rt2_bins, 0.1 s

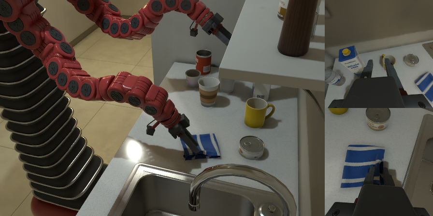R 756 -220 958, 52 17 -84, 32 -95 0, 21. L 825 97 1199, 80 -10 -59, -13 -99 0, 30. Camera 931 -994 1703, -28 76 -59, 95 32 -4

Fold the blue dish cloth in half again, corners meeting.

0 130 128 127 128 129 133 179 128 128 128 128 128 128 159
